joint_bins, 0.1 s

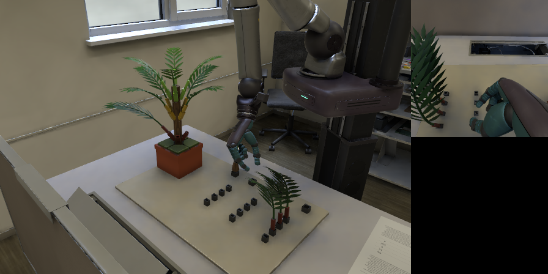R joints 0 52 -1 136 131 38 -131, 328 122 170, -34 43 -84, 94 19 -28, 11, tips 15 29 125, 15 65 126, 6 44 75, -10 41 66, -22 39 60. Torso joints 825. Base. Camera 666 879 673, -22 -86 -45, -97 25 -1

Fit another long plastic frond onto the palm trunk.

121 131 130 120 124 124 126 27 128 128 128 128 128 128 128 128 128 128 128 128 128 128 128 128 128 128 128
